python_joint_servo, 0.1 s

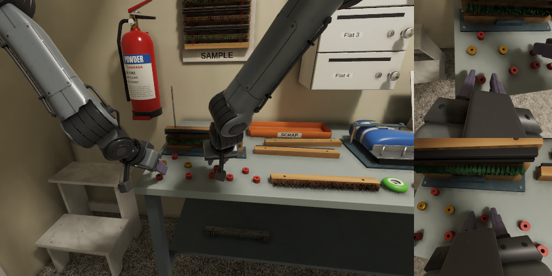R joints -33 9 -47 65 33 7 14, 102 -76 42, 64 18 -74, 27 -96 0, 36. L joints -29 14 -69 57 51 4 33, 29 104 42, 64 -17 -75, -25 -97 0, 36. Torso joints 691. Base. Camera -514 -140 402, 90 14 -41, 14 -99 -3
right.servo_j([-0.570, 0.152, -0.812, 1.132, 0.568, 0.118, 0.242])
right.gripper.move(0.036)
left.servo_j([-0.506, 0.252, -1.204, 0.995, 0.889, 0.064, 0.583])
left.gripper.move(0.036)
torso.move(0.691)
base.move(0.000, 0.000, 0.000)

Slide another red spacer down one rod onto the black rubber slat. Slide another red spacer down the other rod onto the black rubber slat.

right.servo_j([-0.533, 0.120, -0.801, 1.048, 0.554, 0.149, 0.258])
left.servo_j([-0.481, 0.208, -1.186, 0.904, 0.867, 0.097, 0.608])
